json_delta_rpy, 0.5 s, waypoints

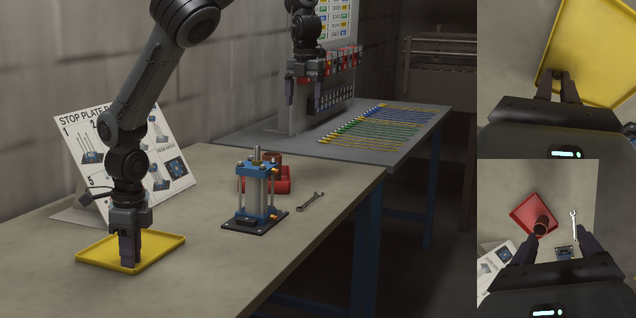R 304 -311 255, 0 0 -100, -100 0 0, 76. L 421 362 17, 0 0 -100, 22 -98 0, 20. Base. Camera -311 1336 564, 43 -86 -26, -89 -45 1

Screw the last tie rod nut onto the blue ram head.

{"right": {"position": {"x": 0.0, "y": -0.1, "z": -0.2}}, "left": {"rotation": {"roll": 0.0, "pitch": -0.1, "yaw": 0.0}, "grip": 0.09}, "base": {"forward": 0.0, "left": -0.1, "turn_left": 0.0}}
